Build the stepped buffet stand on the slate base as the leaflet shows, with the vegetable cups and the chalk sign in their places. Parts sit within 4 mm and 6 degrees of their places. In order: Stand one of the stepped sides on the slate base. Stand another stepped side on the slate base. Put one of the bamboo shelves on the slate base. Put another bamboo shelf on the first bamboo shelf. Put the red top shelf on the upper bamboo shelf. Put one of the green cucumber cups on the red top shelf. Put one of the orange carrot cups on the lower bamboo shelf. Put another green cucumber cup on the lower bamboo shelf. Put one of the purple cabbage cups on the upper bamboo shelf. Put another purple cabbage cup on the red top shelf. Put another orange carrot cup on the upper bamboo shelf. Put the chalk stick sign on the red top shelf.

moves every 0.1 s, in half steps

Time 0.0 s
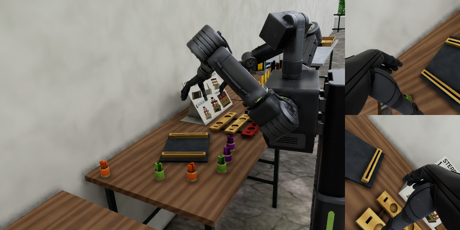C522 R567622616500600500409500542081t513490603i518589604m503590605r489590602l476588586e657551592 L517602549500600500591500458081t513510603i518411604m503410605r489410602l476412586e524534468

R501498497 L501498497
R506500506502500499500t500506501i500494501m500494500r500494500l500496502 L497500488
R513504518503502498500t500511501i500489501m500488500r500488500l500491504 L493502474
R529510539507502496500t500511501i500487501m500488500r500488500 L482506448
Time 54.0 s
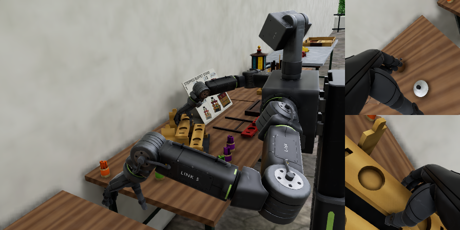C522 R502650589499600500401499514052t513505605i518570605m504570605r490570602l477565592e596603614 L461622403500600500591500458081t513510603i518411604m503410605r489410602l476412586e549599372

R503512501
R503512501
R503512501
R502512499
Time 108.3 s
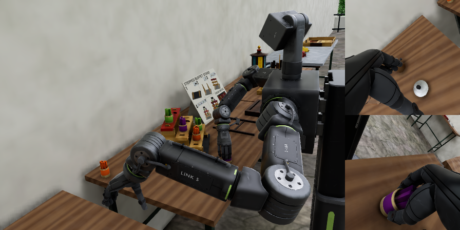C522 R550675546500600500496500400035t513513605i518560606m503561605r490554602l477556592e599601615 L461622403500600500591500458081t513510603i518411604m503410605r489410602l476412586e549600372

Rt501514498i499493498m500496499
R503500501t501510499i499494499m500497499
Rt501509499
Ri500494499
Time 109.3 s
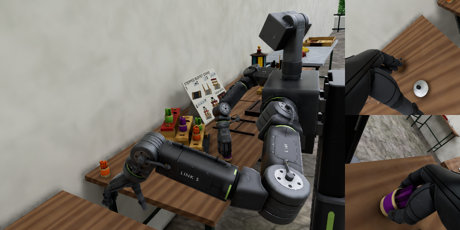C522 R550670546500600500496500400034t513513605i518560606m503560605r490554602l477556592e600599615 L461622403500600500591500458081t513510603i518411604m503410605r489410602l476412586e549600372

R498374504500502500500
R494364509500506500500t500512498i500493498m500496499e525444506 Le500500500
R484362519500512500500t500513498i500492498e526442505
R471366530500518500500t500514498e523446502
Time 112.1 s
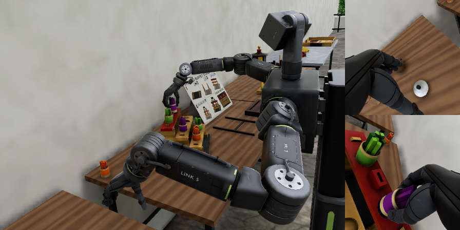C522 R488628605500600500406500465034t513513605i518560605m503560605r490554602l477556592e584582610 L461622403500600500591500458081t513510603i518411604m503410605r489410602l476412586e549600372

R503512501504500502500
R503518501504500502500e500502500
R503518501e497502499
R503518501e499500498
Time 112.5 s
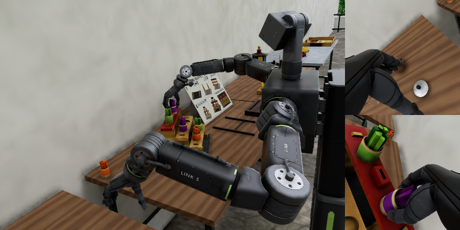C522 R488631606499600502406499465034t513513605i518560605m503560605r490554602l477556592e584582610 L461622403500600500591500458081t513510603i518411604m503410605r489410602l476412586e549600372

R503514501e497506499
R503510501e494504499
hold
hold
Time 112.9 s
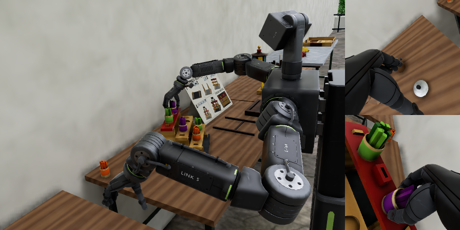C522 R488633605499600502406499465034t513513605i518560605m503560605r490554602l477556592e584582610 L461622403500600500591500458081t513510603i518411604m503410605r489410602l476412586e549600372

Rt500511498
Rt500512498i499493499
Rt500514497i499492498m500495498
Rt500507499i500496499m500498499
R503500501t500499500i501500500m500500501
R503498501i500501500m500501500r500501500l500501500
R503496501t500498500i500502500m500502500r500502500l500502500
Rt500498500i500502500m500502500r500503500l500503500
R503494501t500497500i500503500m500503500r500504500l500504500
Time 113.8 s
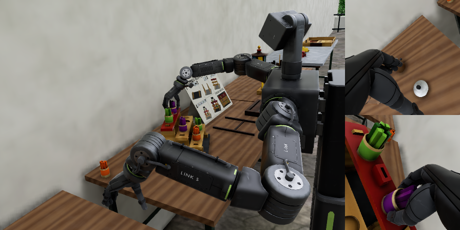C522 R488632606499600502406500465039t513511604i518562605m503563605r490557602l477558592e584582610 L461622403500600500591500458081t513510603i518411604m503410605r489410602l476412586e549600372

R503488501t500493500i500509500m500509500r500513500l500513500
R503480501t500495500i500510500m500510500r500515500l500516500
R503458501r500512500
R503426501
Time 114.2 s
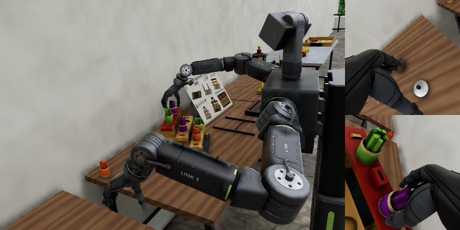C522 R488628606499600502406499465054t513506604i518572605m503572605r490572602l476575592e584581610 L461622403500600500591500458081t513510603i518411604m503410605r489410602l476412586e549600372

R510400501
R524388504
R550406509t500501500e539462509
R582444518e570480522
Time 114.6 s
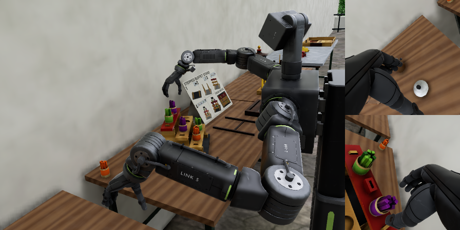C522 R493611606498600502406499465055t513506604i518573605m503573605r490573602l476575592e587575610 L461622403500600500591500458081t513510603i518411604m503410605r489410602l476412586e549600372

R609484524499500498500e599498531
R623512528e612516532
R626524528e617526526
R625528526496500498500e615530518
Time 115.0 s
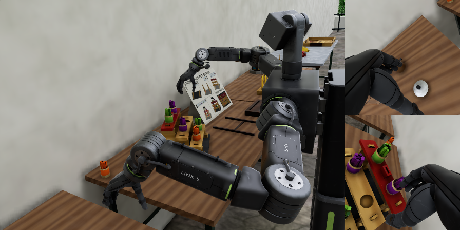C522 R513612611499600502406499465054t513506604i518573605m503573605r490573602l476575592e605576615 L461622403500600500591500458081t513510603i518411604m503410605r489410602l476412586e549600372

R625530526
R626530525
R626530525
R626528525
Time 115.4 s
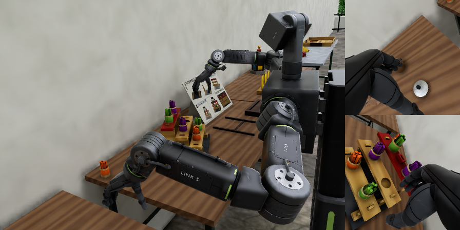C522 R534617615499600501406499465054t513506604i518573605m503573605r490573602l476575592e625583616 L461622403500600500591500458081t513510603i518411604m503410605r489410602l476412586e549600372

R622528526
R615528523498500497500
R597524520
R572518514
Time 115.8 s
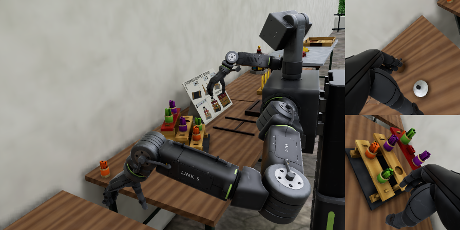C522 R552621619500600500406500465054t513506604i518573605m503573605r490573602l476575592e642590613 L461622403500600500591500458081t513510603i518411604m503410605r489410602l476412586e549600372

R546512509499498498500
R524506504
hold
hold
hold
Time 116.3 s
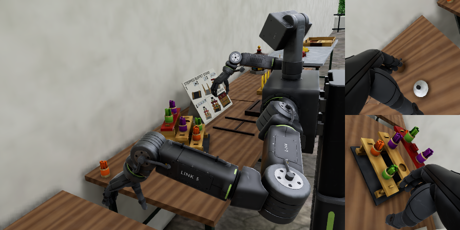C522 R556622620500600500407500464054t513506604i518573605m503573605r490573602l476575592e647592611 L461622403500600500591500458081t513510603i518411604m503410605r489410602l476412586e549600372

B501499496
B503495486
B506489472
B510482458
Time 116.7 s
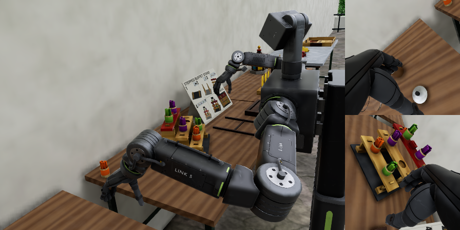C522 R560622622500600500406500467054t513506604i518573605m503573605r490573602l476575592e652592612 L458622408500600500589500455081t513510603i518411604m503410605r489410602l476412586e544600377

B513477445
B514474436
B515472430
B515470428
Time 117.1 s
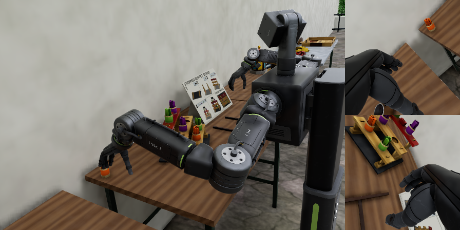C522 R587623644500600500401500486054t513506604i518573605m503573605r490573602l476575592e674592614 L446622454500600500579500438081t513510603i518411604m503410605r489410602l476412586e525600403

B515471428
B514473432
B513475439
B511479449
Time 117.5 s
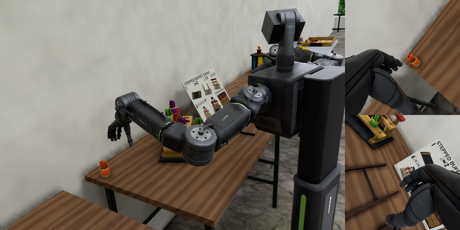C522 R617622657500600500400500505054t513506604i518573605m503573605r490573602l476575592e699592612 L443622496500600500566500425081t513510603i518411604m503410605r489410602l476412586e510600435

B509485462
B505491477
B502497491
hold
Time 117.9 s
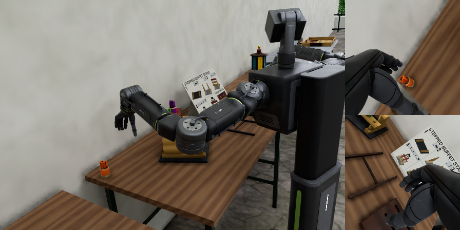C522 R634623662500600500401500515054t513506604i518573605m503573605r490573602l476575592e708592609 L445622520500600500558500419081t513510603i518411604m503410605r489410602l476412586e506600449

hold
hold
hold
hold
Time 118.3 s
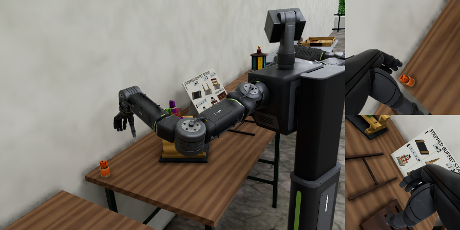C522 R633622662500600500401500515054t513506604i518573605m503573605r490573602l476575592e708592610 L444622519500600500559500419081t513510603i518411604m503410605r489410602l476412586e506600448

hold
hold
hold
hold
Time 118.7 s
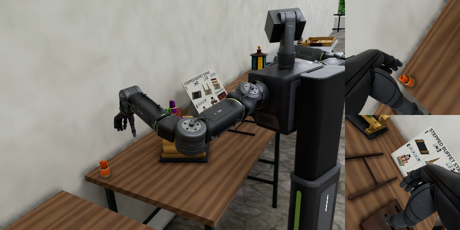C522 R633622662500600500401500515054t513506604i518573605m503573605r490573602l476575592e708592610 L444622519500600500559500419081t513510603i518411604m503410605r489410602l476412586e506600448

hold
L493508504498498501500t500497501i500503501m500503500r500503500l500502501
L480518510496494505500t500492501i500509501m500509500r500509500l500506503
L458538519492488510500t500488501i500512501m500512500r500512500l500508504
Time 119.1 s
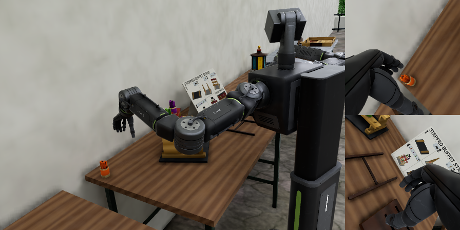C522 R633622662500600500401500515054t513506604i518573605m503573605r490573602l476575592e708592610 L443623520499600499560499420080t513507604i518415605m503414605r490414602l476415587e505599449

L438554529487482513500t500494501i500503500m500502500r500507500l500505503
L424568537483478515500t500481501i500509501m500505500r500504500l500504502
L419574541483476518500t500498500i500502500m500503500r500502500
L416578543482476520500t500490500i500506500m500504500
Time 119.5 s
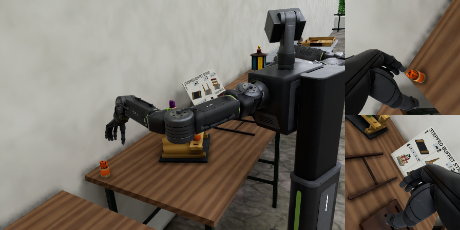C522 R633622662500600500401500515054t513506604i518573605m503573605r490573602l476575592e708592610 L429635526492599488570497429056t513493606i518425606m503423605r490422602l476421590e499594457

L415578541482476520500t500507499i500497499
L413578542482476520500t500495500i500502500m500503500
L416576543482476520500t500506499i500498500m500501500
L421574539484478519500m500499500
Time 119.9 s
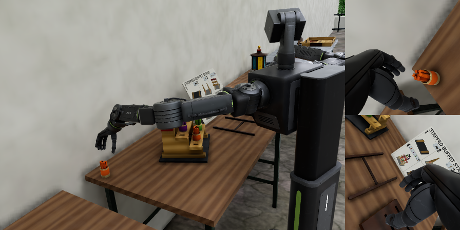C522 R633622662500600500401500515054t513506604i518573605m503573605r490573602l476575592e708592609 L414649533484596476580498440057t513494605i518425606m503424605r490423602l476421590e490589473

L430570536484480517500m500499500
L452560525490486514500
L473546514
L490526504
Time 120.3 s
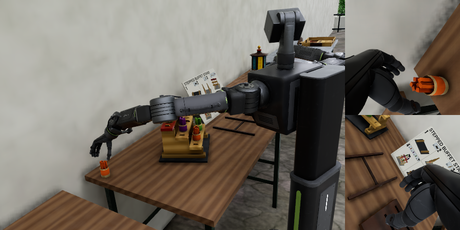C522 R633622662500600500401500515054t513506604i518573605m503573605r490573602l476575592e708592609 L406659537480593469584500446061t513498604i518424606m503424605r490423602l476421590e485591489

hold
L502502499
hold
hold
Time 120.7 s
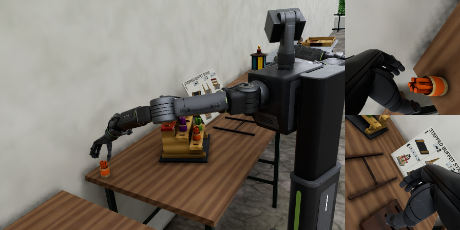C522 R633622662500600500401500515054t513506604i518573605m503573605r490573602l476575592e708592609 L405660537480593469584500446061t513498604i518424606m503424605r490423602l476421590e485592490

hold
L502520499t500495500i500503500m500505500r500505500l501505501
L501542497
L502564499t500495500m500505500r500505500l500504501
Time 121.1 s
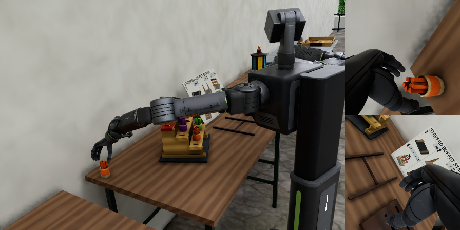C522 R633622662500600500401500515054t513506604i518573605m503573605r490573602l476575592e708592609 L405664537480593469584500446054t513494604i518426606m503428605r490427602l477426592e485593491

L502570499t500495500i500503500m500505500r500505500l500506500
L502562499497500499500t500496500m500505500r500505500
L502548499t500496500i500503500m500505500r500505500l500504500
L502526499t500496500i500503500m500505500r500505500l500505500
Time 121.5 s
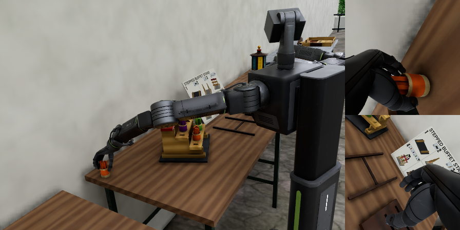C522 R633622662500600500401500515054t513506604i518573605m503573605r490573602l476575592e708592609 L405675537480592468584499446045t513489604i518430606m503434605r490433602l477432592e485598496

Lt500496500i500503500m500505500r500505500l500505500
Lt500496500i500504500m500505500r500505500l500505500
Lt500496500i500504500m500505500r500505500l500505500
Lt500501500i500505500m500501500r500505500l500505500
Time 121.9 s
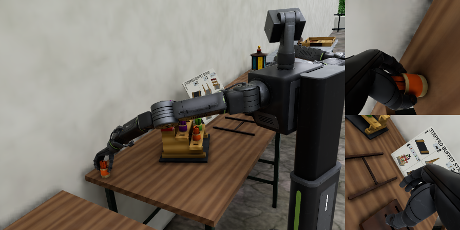C522 R633622662500600500401500515054t513506604i518573605m503573605r490573602l476575592e708592609 L405675537480592467584499446037t513486605i518434606m503438606r490439602l477439592e485599496

Li500506500r500505500l500505500
Li500506500r500505500l500505500
Li500507500r500505500l500505500
Lt500494499i500503499m500502499r500501500l499500500
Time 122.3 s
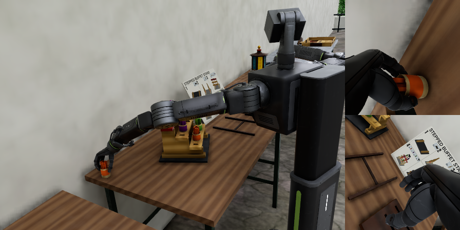C522 R633622662500600500401500515054t513506604i518573605m503573605r490573602l476575592e708592609 L405675537480592468584499446037t513489605i518440606m503438606r490446602l477445592e485599496

Lt501488499i500504499m500503499l500498500
Lt501482497i500506498m500504499
Lt501485497
L503490498t501485497i500510498m500505499r500501500l500501500
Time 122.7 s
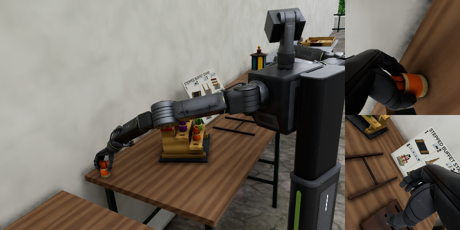C522 R633622662500600500401500515054t513506604i518573605m503573605r490573602l476575592e708592609 L405675537480592468584499446034t513485604i518438606m503439605r490444602l477443592e485599496

L502476499t501486498m500506499
L502448499
L502414499
L503384498e502452461
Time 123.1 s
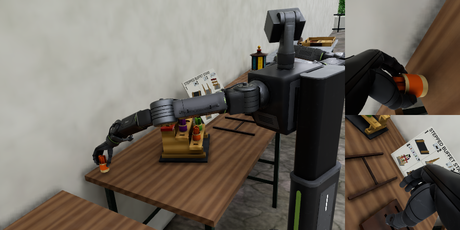C522 R633622662500600500401500515054t513506604i518573605m503573605r490573602l476575592e708592609 L405666537480592468584499446034t513485605i518439606m503439605r490445602l477444592e485595493

Re498496501 L503366498e505450462
L511362503500502500500e507454463
L523366511500506500500e509464461
L548378524500514500500e509468461
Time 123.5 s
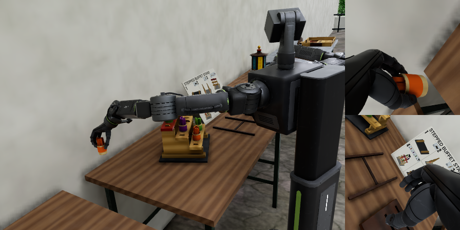C522 R633622662500600500401500515054t513506604i518573605m503573605r490573602l476575592e708592609 L408643538479593468583500444034t513486605i518439606m503440605r490445602l477444592e486588486

L575396541500522500500
L596418553500528500500
L608436560500532500500
L613446564500534500500
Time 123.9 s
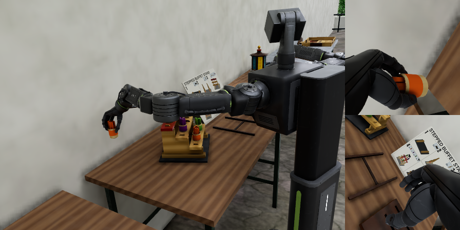C522 R633622662500600500401500515054t513506604i518573605m503573605r490573602l476575592e708592609 L423629547473592472573500432034t513486605i518439606m503440605r490445602l477444592e488585478

L616452567499534498500
L618454566499534498500
L619454567501534497500
L619454567502536499500e499480510
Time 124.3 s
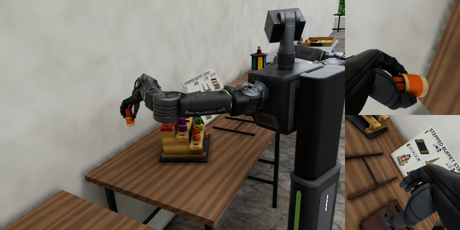C522 R633622662500600500401500515054t513506604i518573605m503573605r490573602l476575592e708592609 L443621559469592478558500418034t513486605i518439606m503440605r490445602l477444592e489584477

L619454567502536499500
L618454566500536500500
L618454566499536498500
L618454566499536498500
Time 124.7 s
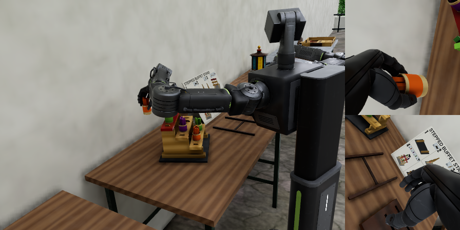C522 R633622662500600500401500515054t513506604i518573605m503573605r490573602l476575592e708592609 L462612571464592485540500408034t513486605i518439606m503440605r490445602l477444592e488580480

L618456566499536498500e494464548
L618456566502534499500e498456553
L618454568502534499500
L616454567501536497500
